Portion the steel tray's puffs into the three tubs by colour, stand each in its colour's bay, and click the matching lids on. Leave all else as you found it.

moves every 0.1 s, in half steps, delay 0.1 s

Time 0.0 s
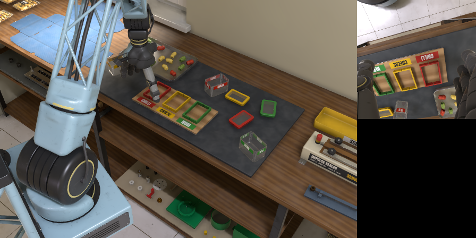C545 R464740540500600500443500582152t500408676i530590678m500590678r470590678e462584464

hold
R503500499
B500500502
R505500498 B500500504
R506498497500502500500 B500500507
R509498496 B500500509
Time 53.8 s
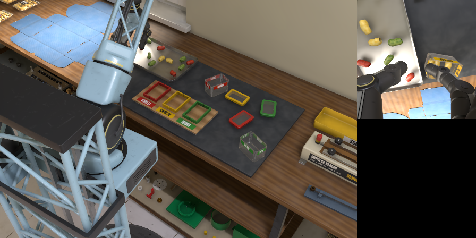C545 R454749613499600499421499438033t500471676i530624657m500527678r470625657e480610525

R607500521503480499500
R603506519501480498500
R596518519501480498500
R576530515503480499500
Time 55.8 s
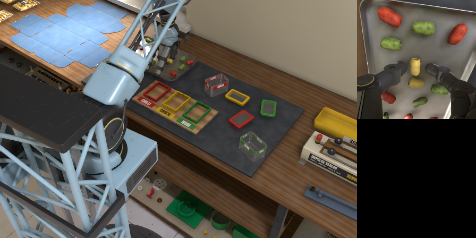C545 R486770619501600502445502417033t500471676i530624657m500526678r470625657e500630529

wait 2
Rm500501501
R500504500t500502500m500500501
Rt500505500m500496501
hold
R500504500t500505500m500496500
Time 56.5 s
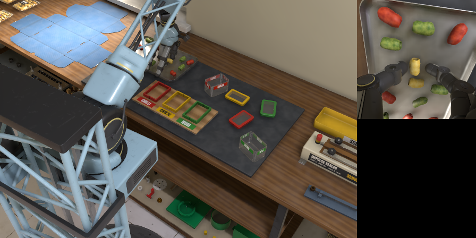C545 R486770619501600501445502417030t500473676i530624657m500526678r470625657e500630529

R500504500t500505500m500495500
Rt500505500m500495500
Rt500505500
Rt500505500m500496500
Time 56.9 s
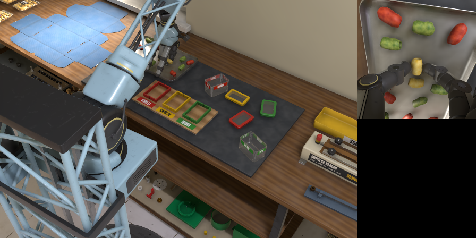C545 R486770620501600502445502417020t500478676i530624657m500521678r470625657e500630529

Rt500505500m500496500
Rt500501500m500499500
Rt500501499i500498502m500498499r500498501
R500498500i500495504r500497503
R500490500t500502499m500497499r500496503
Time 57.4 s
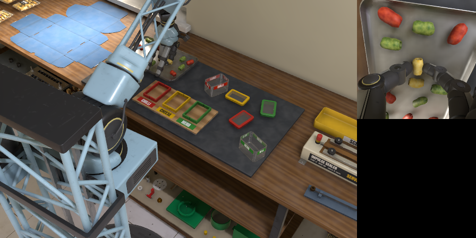C545 R486770620501600502445502417017t500481676i530624658m500520678r470623658e500630529

R500472500i500496503r500495504
R498454499i500497502
R492434498500504500500i500497502r500497503
R480422496499512502500
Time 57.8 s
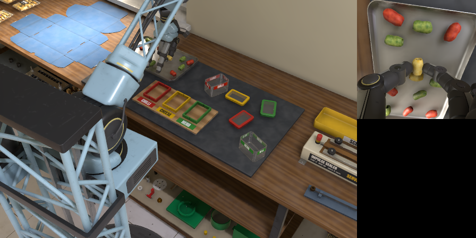C545 R486763620501600502445502417016t500481676i530618662m500520678r470618662e500627527

R447426490497516501500
R414442486497518501500r500502499
R391468483497520501500
R384488479497522501500
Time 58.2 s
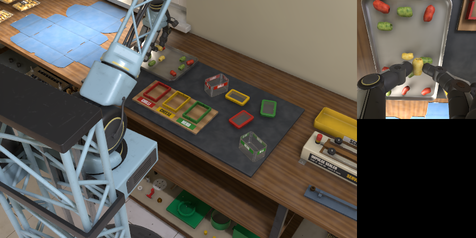C545 R473750617501600501435501424016t500481676i530616663m500520678r470618663e494616524

R382500478497524501500
R384500479499522502500
R392504481498522504500
R406508481498522504500
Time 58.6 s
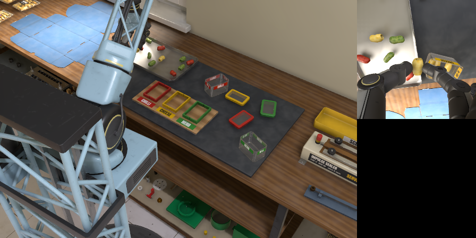C545 R449749612500600500423500436016t500481676i530616663m500520678r470619662e480611526

R425520487499520502500
R447528490499516502500
R472528494499512502500
R490520497499510502500
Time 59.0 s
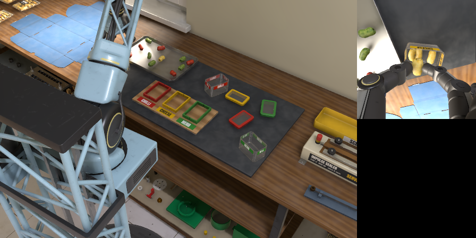C545 R434754610499600499415498447016t500481676i530616663m500520678r470619662e470610529

R498510499
hold
hold
hold
hold
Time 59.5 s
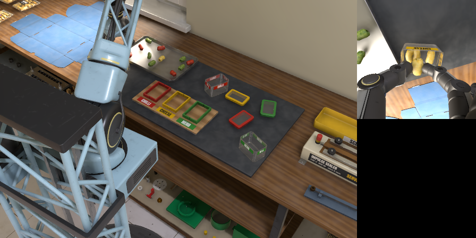C545 R434756610498600499414498450016t500481676i530616663m500520678r470619662e470612530

hold
Rt500501500m500498500r500501499
Rt500501500m500499500r500501500
Rt500499500m500501500
Rt500499500r500501500
Rt500498500m500502500
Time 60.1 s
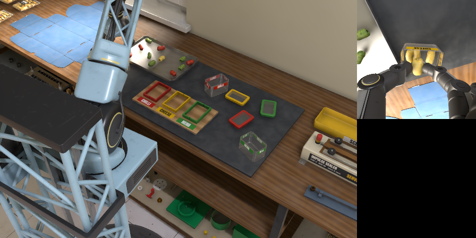C545 R434756610498600499414498450017t500481676i530616663m500521678r470618663e470612530

Rt500498500
Rt500495500m500504500
Rt500494500i500504497m500503500r500504496
Ri500506495m500502500r500506495
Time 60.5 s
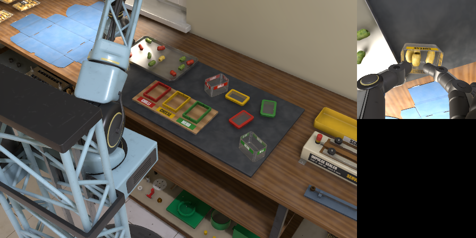C545 R434756610498600499414498450022t500478676i530616663m500523678r470617664e470612530

Ri500507495r500505496
R503490504t500497500i500505496m500502500r500505496
R507474513t500497500r500505496
R517466532500502500500
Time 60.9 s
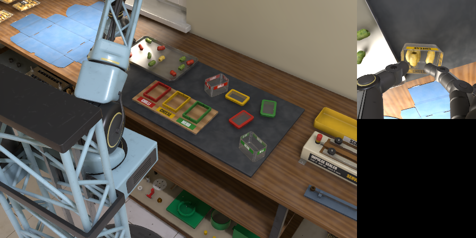C545 R434755610498600499414498450029t500473676i530624657m500525678r470621660e470611530

R529472556500506500500i500504497
R543484582501508498500i500505496r500503497
R554492599502510496500i500504496
R555502604502512496500i500501499
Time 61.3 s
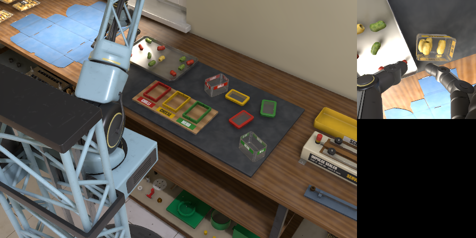C545 R439750621498600499412498453032t500471676i530624658m500527678r470623659e471615532

R553514601502512496500
R544528583502512496500i500503497
R532540558504512497500i500503497
R518544534504510497500
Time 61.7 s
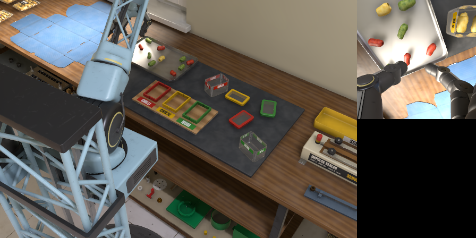C545 R450752641500600499408500460033t500471676i530623659m500527678r470622659e471630541

R508538515502508496500
R502524505
hold
R501502498503500499500
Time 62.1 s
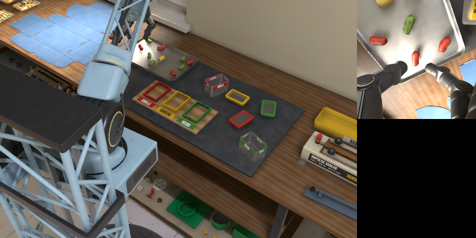C545 R452759646502600500406501466033t500471676i530623659m500527678r470622659e469638545

hold
hold
hold
R499516502
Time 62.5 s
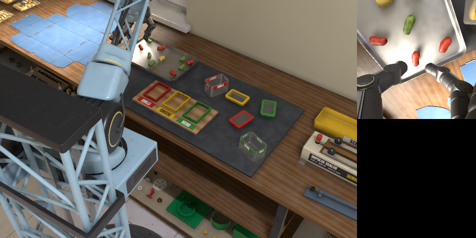C545 R452760646502600501406502466033t500471676i530623659m500527678r470622659e469638545

R498534504
R498548504
R499546502
R498536499
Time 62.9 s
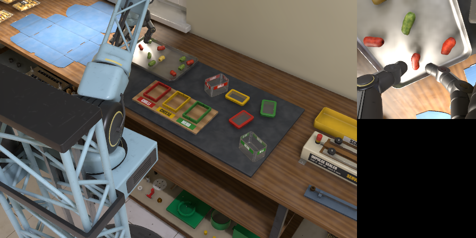C545 R452764647502600501406502466033t500471676i530623659m500527678r470622659e469642546

R500522500
R500508500
hold
hold
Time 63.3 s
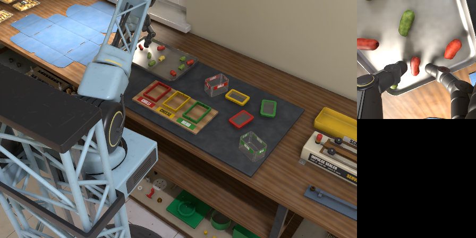C545 R452770647502600501406502466032t500471676i530623659m500526678r470622659e469645547

R500504500m500501501
Rt500502500i500502498m500500501
Rt500506500m500496501
hold
Rt500505500m500495500
R501504498t500505500m500495500
Rt500505500m500495500
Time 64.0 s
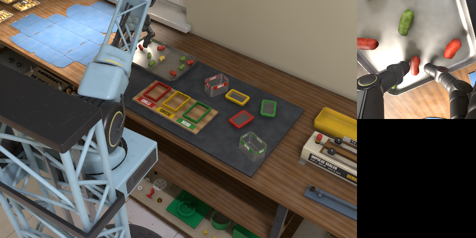C545 R452770647501600501406502466025t500476676i530622660m500524678r470622659e469645547

Rt500505500m500495500
Rt500505500m500495500
Rt500505500m500495500
Rt500501500m500499500r500503498
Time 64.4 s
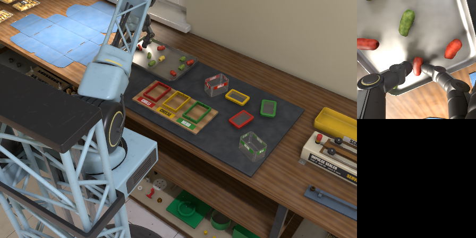C545 R452770647502600501406502466015t500481676i530622660m500519678r470622659e469644547

Rt500502499i500501499m500498499r500501499
R500498500t500501499r500499501
R500490500i500499500r500496503
R498472499
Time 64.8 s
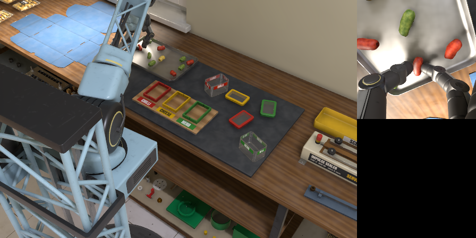C545 R452770647502600501406502466014t500482676i530621661m500519678r470623658e469644547

R502452496
R506430492t500502499i500503497m500497499r500497502
R518420483499498502500
R544426460499496502500
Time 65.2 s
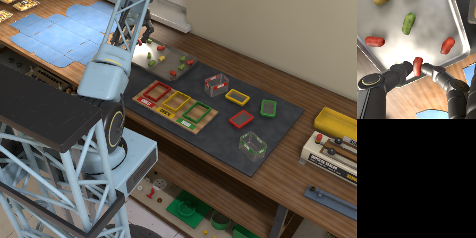C545 R453761646502600501406502466014t500481676i530615665m500518678r470619662e469638545

R569444435499494502500
R583470420
R586488415497494501500
R589500414497494501500
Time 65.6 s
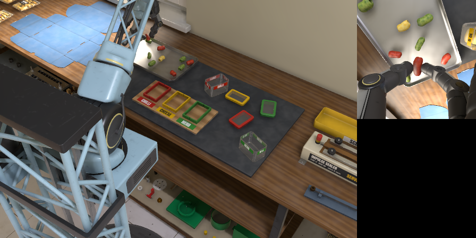C545 R465749634501600502407502463014t500482676i530615665m500518678r470617663e479623535

R589500414499494502500e568460441
R590498412499494502500
R589500414496494503500
R588498415497494501500
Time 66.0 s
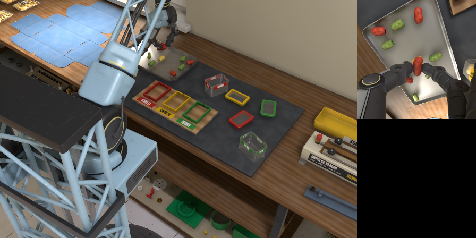C545 R484749616501600501409501459014t500482676i530615665m500518678r470617663e492613522

R589500414497494501500
R590498412499494502500
R590500412499496502500
R589500414499496502500
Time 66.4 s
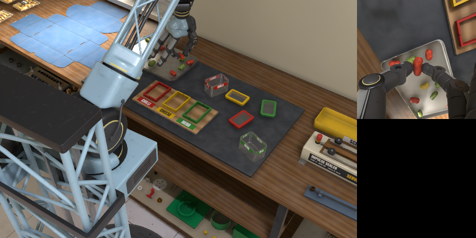C545 R502749598500600500411500454014t500482676i530615665m500518678r470617663e503607509

R586500415497494501500
R581500421497494501500
R572502429499496502500
R560506443499496502500
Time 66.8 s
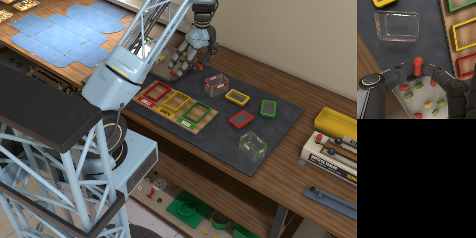C545 R521749581499600500413499451014t500482676i530615665m500518678r470617663e513603496

R547508455497496501500
R528512472
R515512485
R506508494
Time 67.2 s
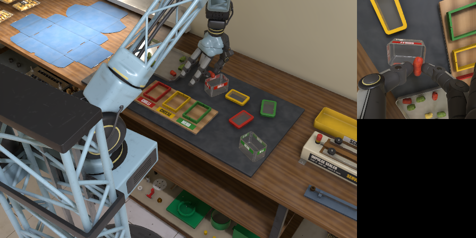C545 R531751571498600499414498449014t500482676i530615665m500518678r470617663e518603489

hold
hold
hold
R500508500
R501514503
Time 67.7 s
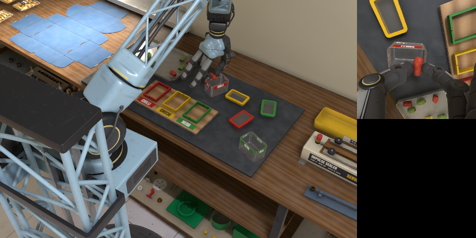C545 R531752570498600499414498449014t500482676i530615665m500518678r470617663e519603489

R501516503500502500500
R501512503t500501500i500504497
Ri500502499m500499500
Rt500499500i500501500m500501500
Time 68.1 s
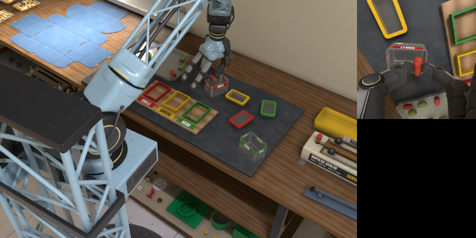C545 R532755571498600498414497450014t500482676i530615665m500518678r470617663e520605491

Ri500499501
Rt500499500m500501500
Rt500498500m500501500
Rt500497500m500503500
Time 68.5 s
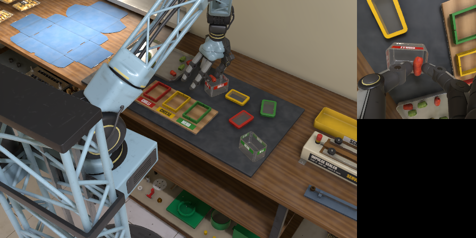C545 R532755571498600499414498450016t500481676i530615665m500520678r470617663e520605491

Rt500495500i500502499m500504500r500501499
Rt500495500i500506495m500503500r500504497
Ri500507494m500501500r500506495
R499498502r500506495
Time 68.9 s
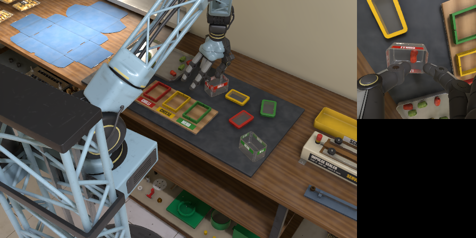C545 R532755571498600499414498450023t500477676i530616664m500523678r470618662e520605491

R493486505t500498500m500501500
R480472512i500505496
R459470526501502498500r500502499
R441480539501504498500i500505496m500501500
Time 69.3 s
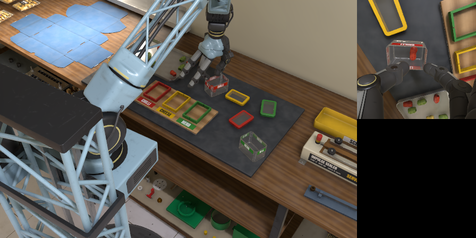C545 R530752572498600499414498450026t500474676i530620661m500524678r470623658e518603491

R422490553501506498500
R411496561501506498500
R404498565501506498500
R404502565501508498500i500502498
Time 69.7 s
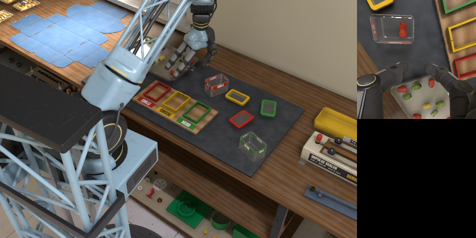C545 R515749582499600500412499453028t500474676i530623659m500524678r470625657e510602498

R411510561501508498500
R420522553501506498500
R441536539501506498500i500503497
R463542523503506499500
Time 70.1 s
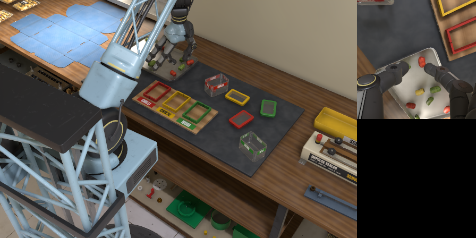C545 R496751595501600500409501458028t500474676i530622659m500524678r470625657e500605510

R483538511503504499500
R494528503503502499500
R499514502
R500504500
